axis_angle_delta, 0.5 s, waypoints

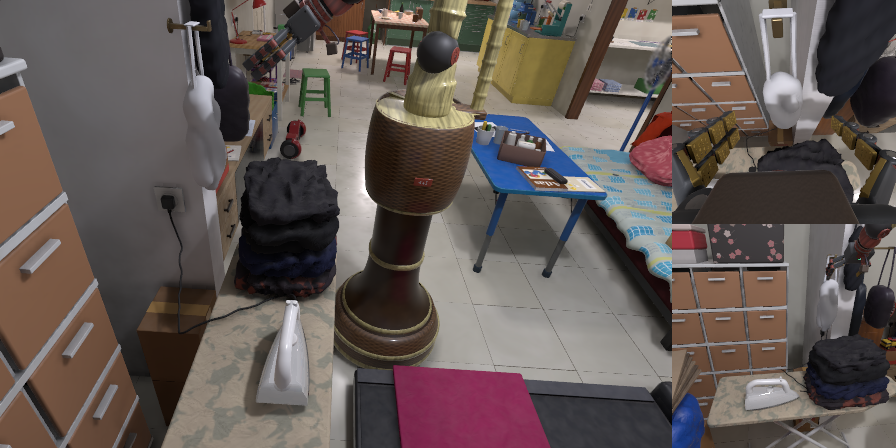R 422 -503 1346, 0 -75 -66, -100 0 0, 132. Camera 1399 -308 1585, -82 2 -57, -3 100 7

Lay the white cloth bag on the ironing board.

position: 0.5 -11.7 -8.4; rotation: -1.00 0.00 0.00 12.2
